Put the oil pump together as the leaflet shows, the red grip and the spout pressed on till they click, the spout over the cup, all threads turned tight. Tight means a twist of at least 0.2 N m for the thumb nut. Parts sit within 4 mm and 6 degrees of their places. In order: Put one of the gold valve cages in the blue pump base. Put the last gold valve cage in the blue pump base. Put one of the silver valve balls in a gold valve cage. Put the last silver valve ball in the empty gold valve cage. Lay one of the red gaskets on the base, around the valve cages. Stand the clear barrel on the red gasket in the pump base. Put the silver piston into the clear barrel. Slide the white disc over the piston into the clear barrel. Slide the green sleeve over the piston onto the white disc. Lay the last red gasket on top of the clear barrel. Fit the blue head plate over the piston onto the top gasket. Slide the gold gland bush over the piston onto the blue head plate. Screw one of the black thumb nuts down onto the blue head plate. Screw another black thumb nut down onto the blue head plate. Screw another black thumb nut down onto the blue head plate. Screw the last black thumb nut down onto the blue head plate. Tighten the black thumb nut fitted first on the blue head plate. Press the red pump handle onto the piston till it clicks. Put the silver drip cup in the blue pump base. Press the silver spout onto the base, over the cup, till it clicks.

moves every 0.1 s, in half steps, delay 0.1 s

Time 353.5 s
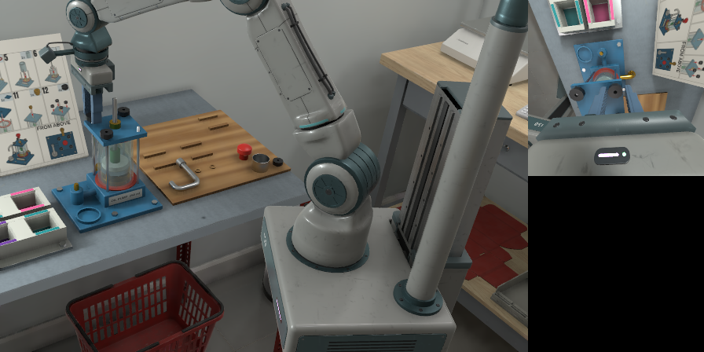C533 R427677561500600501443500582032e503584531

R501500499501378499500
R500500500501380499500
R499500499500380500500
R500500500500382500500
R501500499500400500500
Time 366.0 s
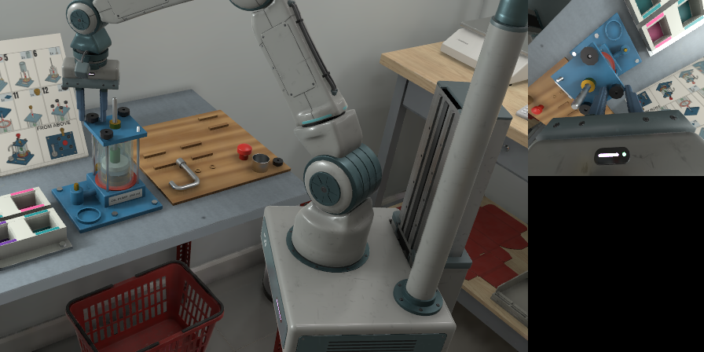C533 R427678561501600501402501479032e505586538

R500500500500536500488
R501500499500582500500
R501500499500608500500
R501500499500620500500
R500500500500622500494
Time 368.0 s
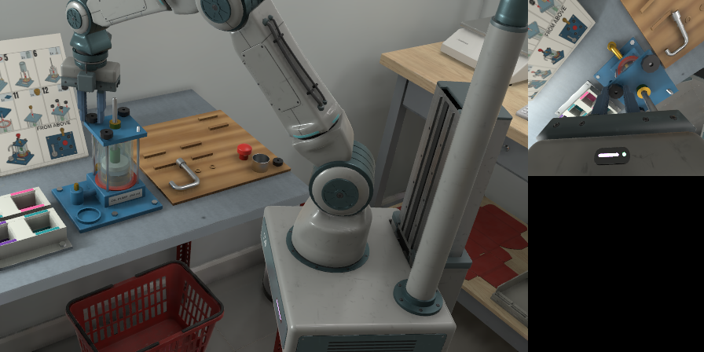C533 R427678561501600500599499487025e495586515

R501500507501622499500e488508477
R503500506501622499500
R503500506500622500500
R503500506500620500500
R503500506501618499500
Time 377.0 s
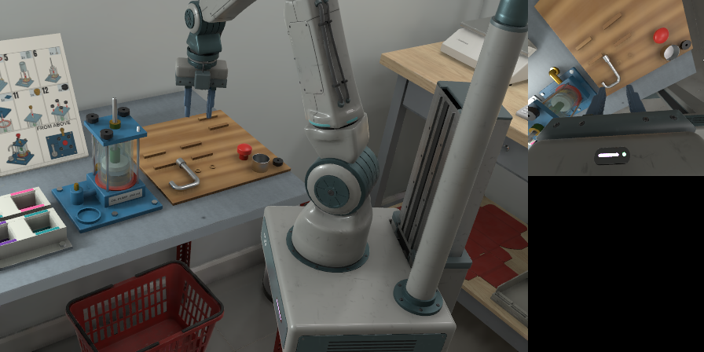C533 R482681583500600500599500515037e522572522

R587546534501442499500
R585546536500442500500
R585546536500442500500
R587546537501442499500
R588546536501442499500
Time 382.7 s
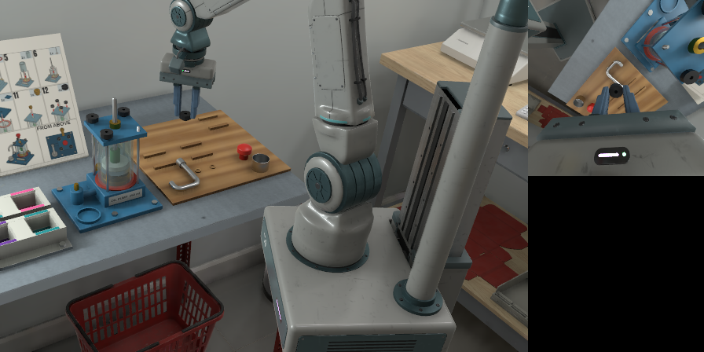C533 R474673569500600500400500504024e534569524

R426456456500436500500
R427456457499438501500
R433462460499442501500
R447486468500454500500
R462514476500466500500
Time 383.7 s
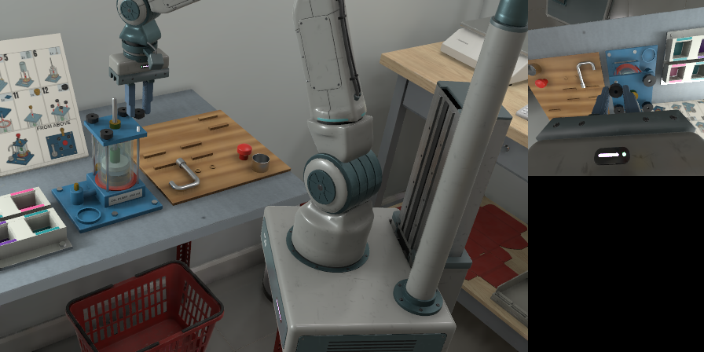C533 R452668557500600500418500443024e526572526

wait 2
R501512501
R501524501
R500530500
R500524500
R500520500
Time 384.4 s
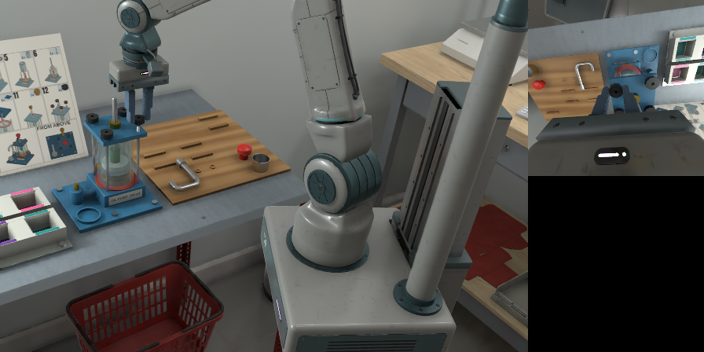C533 R452673557500600500418500443024e525573527

R500518500500504500500
R500512500500524500500
R500506500500552500500
R500502500500584500500
R500502500500608500500
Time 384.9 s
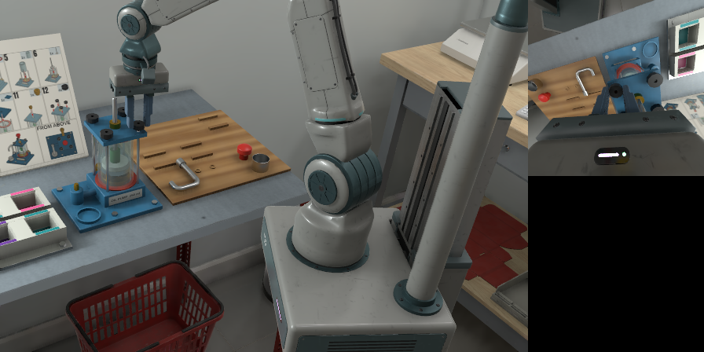C533 R452676557500600500407500463024e523573528

R500502500500620500500
R499502501500622500500
R499502501500622500500
R500502500500622500500
R500502500500622500500
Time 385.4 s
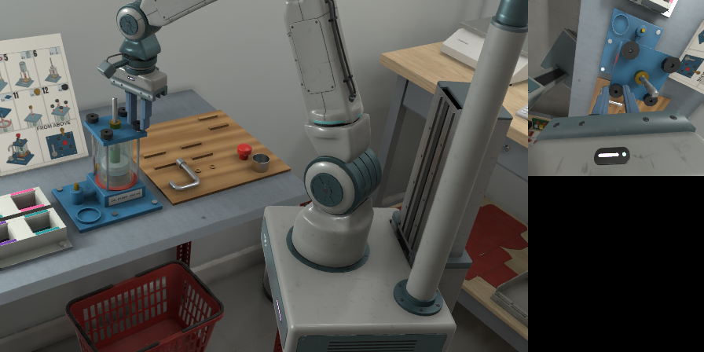C533 R452676557500600501414500552024e521573524

R500502503500622500500
R500502503500622500500
R500502503500624500500
R500502503500624500500
R500502503500622500500
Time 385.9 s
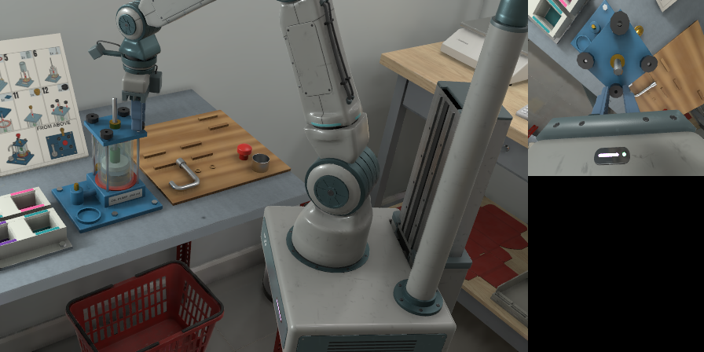C533 R452676557501600501502499600024e519573520

R500502503500622500500
R500502503500622500500e494502492
R500502503500622500500
R500502503500622500500
R500502503500624500500
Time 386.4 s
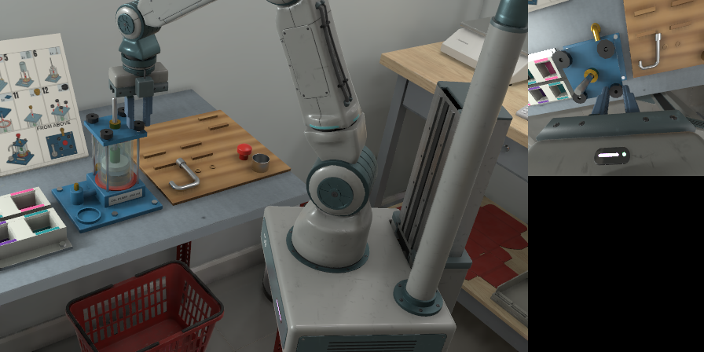C533 R452676557501600500592499539024e517573517

R500502503500624500500
R500502503500622500500
R500500503500622500500
R500500503500622500500
R500500503500622500500
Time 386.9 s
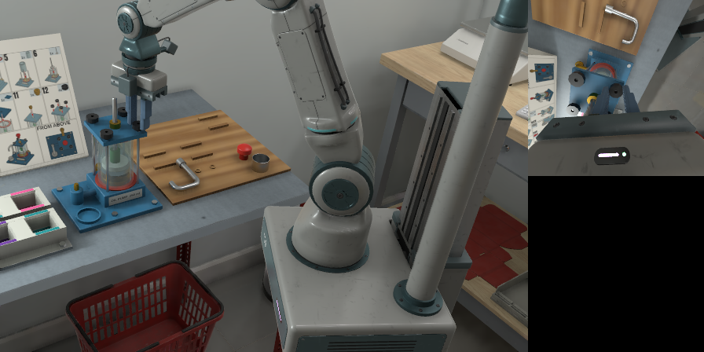C533 R452676557501600500579499439024e515574513

R500500503500622500500
R501500501500620500500
R501500501500602500500
R500500503500578500500
R500500503500544500500
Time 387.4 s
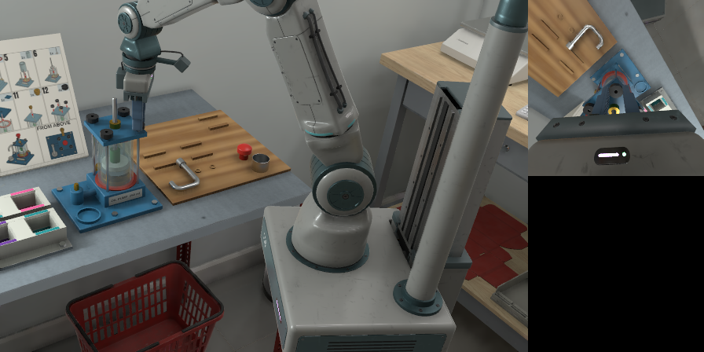C533 R452676557500600500496500400024e512574508

hold
hold
R500500503500500500500
hold
R500500503500486500510
R500502503500462500508
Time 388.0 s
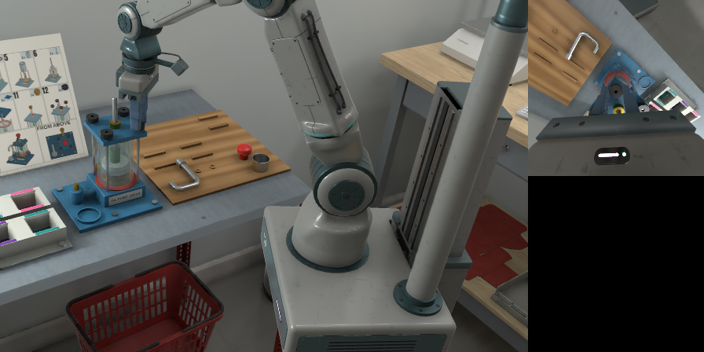C533 R452676557500600500483500401027e511575507

R500502500500430500500
R500500497500402500500
R500498497501386501500
R500500500501380501500
R500502500500378500500
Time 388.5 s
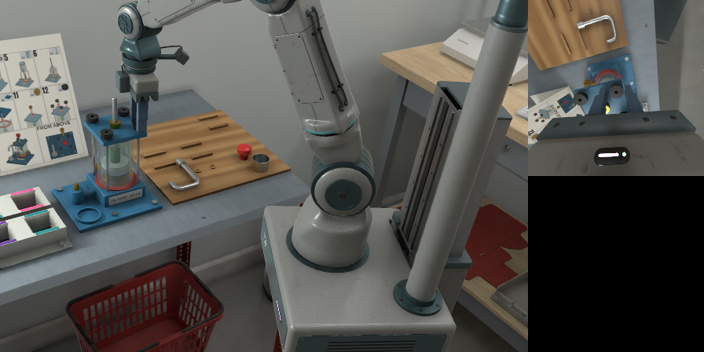C533 R452676557500600500553500415032e513574510

R500502500500378500500
R500500500500378500500
R500500500500378500500
R500500500500380500500
R500502500499380501500
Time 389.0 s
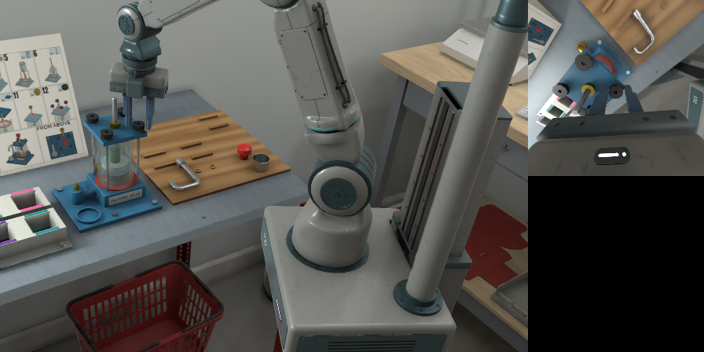C533 R452676557501600500600499504032e516573514

R500500500499380501500
R500500500500378500500
R500500500501378501500
R500502500501378501500
R500502500500380500500
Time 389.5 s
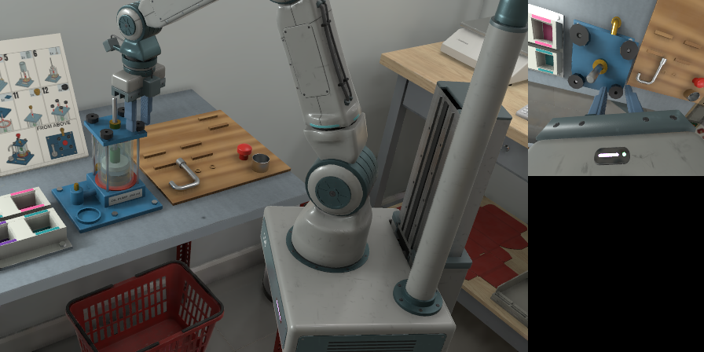C533 R452676557500600500546500589032e518573518

R500502500500380500500
R500500500500378500500
R500500500501378501500e513500521
R500500500501378501500
R500502500500380500500
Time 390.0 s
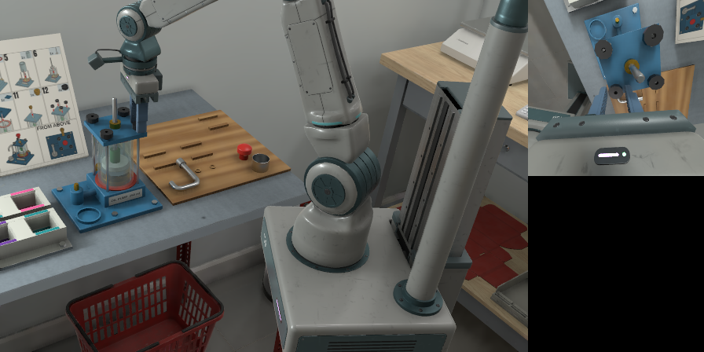C533 R452677557500600500446500584032e520573523

R500502500500380500500
R500500500500378500500
R500500500501378501500
R500500500501378501500
R501502499500390500500
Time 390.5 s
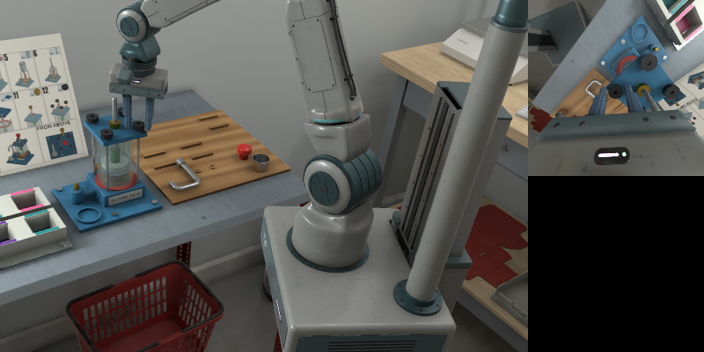C533 R452677557500600500400500495032e522574527

R500500500500410500500
R500500500500454500500
R500500500500510500500
R501500499500562500488
R500500500500598500500
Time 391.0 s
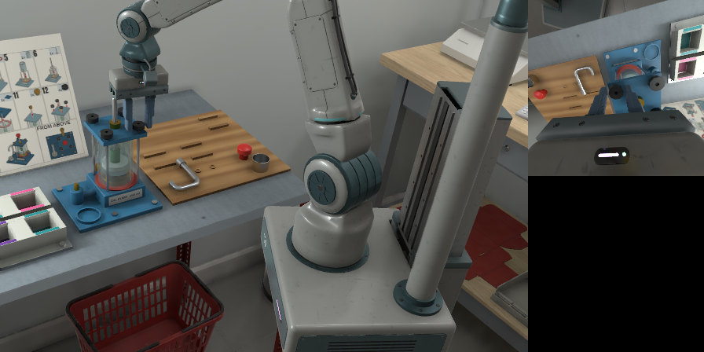C533 R452677557501600500410501457032e523574529

R500500500500614500500
R500500500500620500500
R500500500500622500500
R500500500500622500494
R500500500500622500500
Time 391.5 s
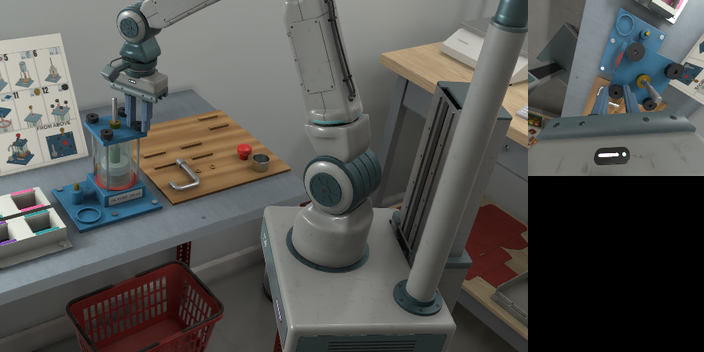C533 R452677557500600500415500552026e521573525

R500500500499622499500
R500500500499622499500
R500500500500620500500
R499500501500620500500
R499500501499622501500
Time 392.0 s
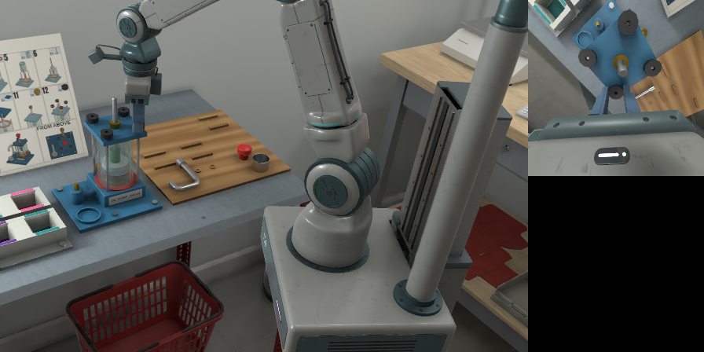C533 R452677557500600500502500600026e519573521

R499500501500622500500
R499500501499622499500
R500500503497622500500
R500500503500622500500
R500500503500622500500
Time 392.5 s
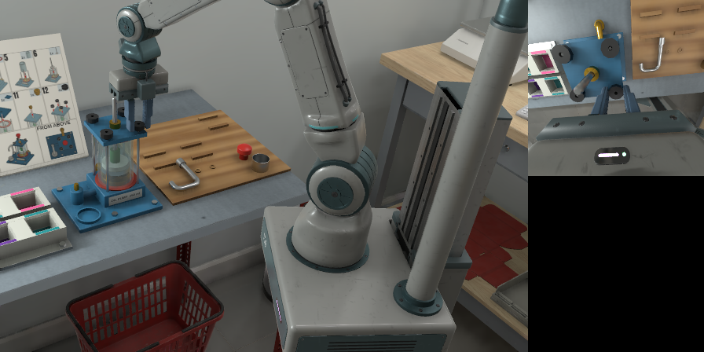C533 R452677557501600499588500547026e516574517

R500500503500620500500
R500500503500622500500
R500500503500622500500
R500500503499622499500
R500500503499620499500e491502489
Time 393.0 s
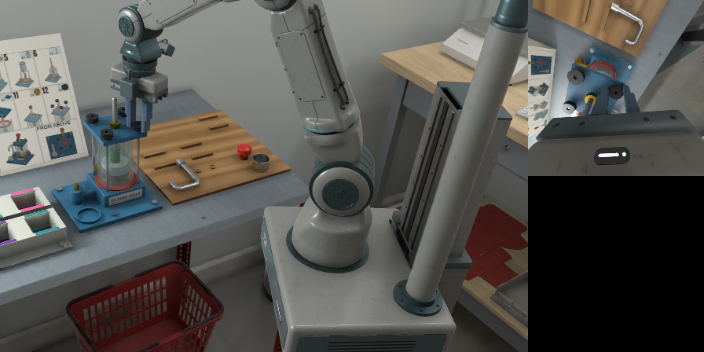C533 R452677557500600500585500447026e514574513

R500500503500622497500
R500500503500622497500
R500500503499610499500
R501500501500590500500
R501500501500560500500
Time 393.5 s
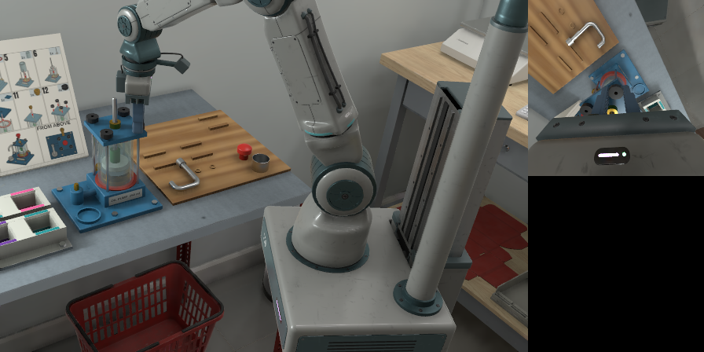C533 R452677557500600500510500400026e511575509

R501500501500530500500
hold
hold
R501500501500472500510
R501500501500442500507
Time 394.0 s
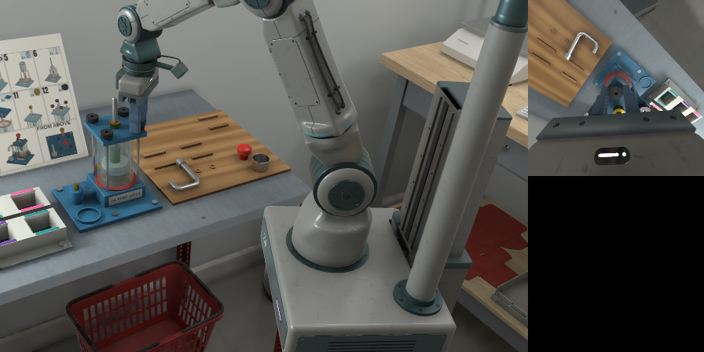C533 R452677557500600500483500402031e511575507

R500498500500412500500
R499498499500392500500
R499500499501380501500
R500500500501376501500
R500500500500376500500
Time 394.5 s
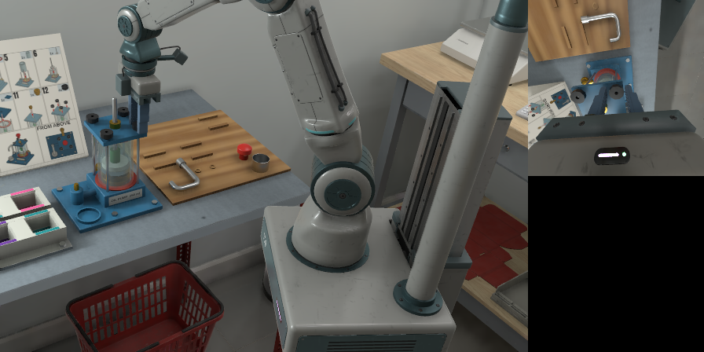C533 R452677557500600500554500416033e513574511

R500500500500378500500
R500500500500378500500
R500500500500378500500
R500500500500376500500
R500500500500376500500
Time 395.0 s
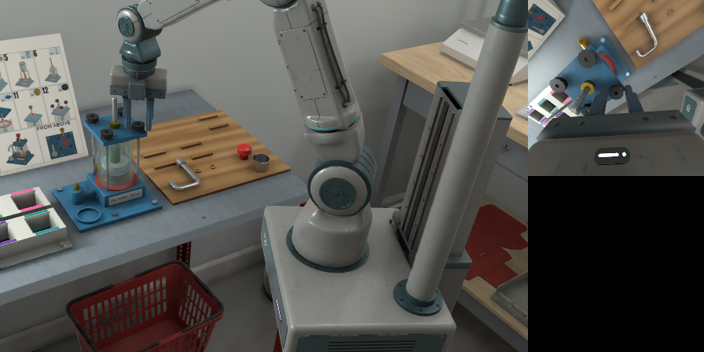C533 R452677557501600500599499517033e515574515

R501500501500376500500
R501500499499378501500
R500500500499378501500
R500500500501378501500
R500500500501378501500
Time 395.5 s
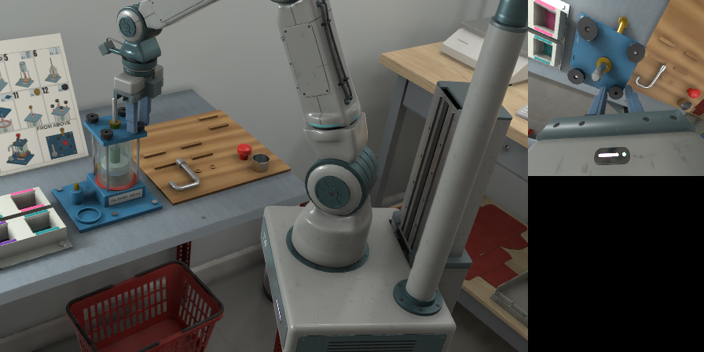C533 R452677557500600499543501590033e518573519

R500500500501376501500
R500500500500376500500
R500500500500378500500
R500500500500378500500
R501500501501378501500
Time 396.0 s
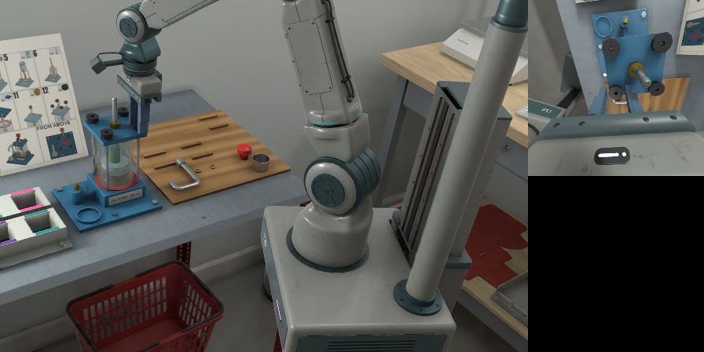C533 R452677557500600500434501575033e520573523

R500500500501376501500e512500522
R500500500500380500500
R500500500500398500500
R500500500500426500500
R501500499500482500500
